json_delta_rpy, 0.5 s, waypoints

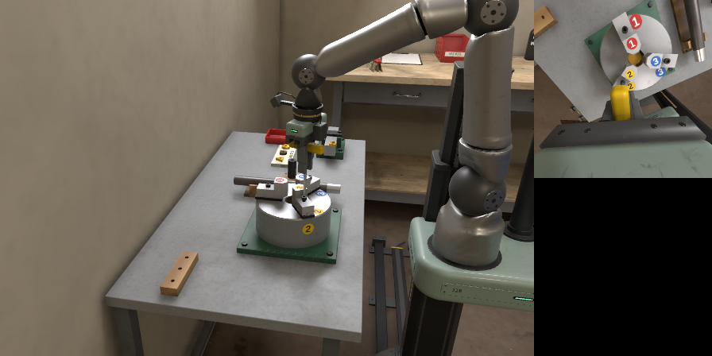R 32 -386 226, -1 0 -100, -93 38 0, 17. Base. Camera 1021 -273 677, -88 -18 -44, -20 98 0

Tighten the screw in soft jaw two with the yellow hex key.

{"arm": {"position": {"x": 0.2, "y": -0.1, "z": -7.9}, "rotation": {"roll": 0.0, "pitch": -0.1, "yaw": -43.7}, "grip": 0.00}, "base": {"forward": -0.1, "left": 0.0, "turn_left": 0.0}}
